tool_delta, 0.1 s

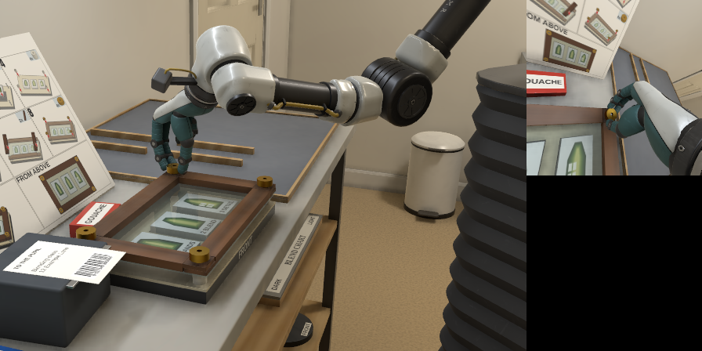R -138 366 1014, 0 100 0, -71 0 71, 18, tips 13 29 124, 24 62 125, 6 62 125, -10 43 56, -22 41 51. Base. Camera 434, 1 35 94, 100 -3 0

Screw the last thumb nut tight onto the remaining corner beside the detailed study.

R500500500501500477505t500497500i500504500m501504500r500500500l500500500 B500500500
